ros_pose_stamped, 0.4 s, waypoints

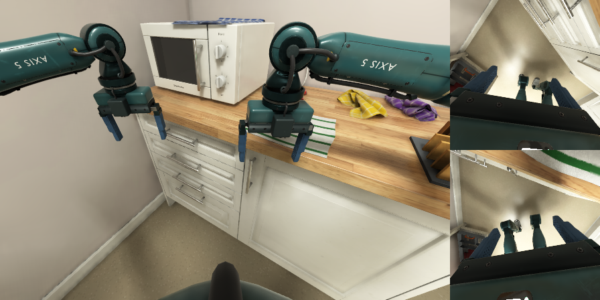R 405 -98 189, 0 0 -100, 0 -100 0, 110. L 493 228 186, 2 -2 -100, 3 -100 2, 110. Base. Head 0 38. Camera 116 0 430, 79 0 -62, 0 -100 0
right_pose: {position: {x: 0.4048, y: -0.0982, z: 0.1889}, orientation: {x: -1.000, y: 0.000, z: 0.000, w: 0.001}}
right_gripper: {position: 0.1100}
left_pose: {position: {x: 0.4935, y: 0.2277, z: 0.1861}, orientation: {x: 1.000, y: 0.014, z: 0.010, w: 0.010}}
left_gripper: {position: 0.1100}
base: {forward: 0.0000, left: 0.0000, turn_left: 0.000}
head: {pan: 0.002, tilt: 0.663}

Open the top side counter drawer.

right_pose: {position: {x: 0.4048, y: -0.0980, z: 0.1889}, orientation: {x: -1.000, y: 0.000, z: 0.000, w: 0.000}}
left_pose: {position: {x: 0.5124, y: 0.2227, z: 0.1667}, orientation: {x: 0.990, y: 0.093, z: 0.063, w: 0.090}}
left_gripper: {position: 0.0990}
base: {forward: 0.0001, left: 0.0000, turn_left: 0.000}
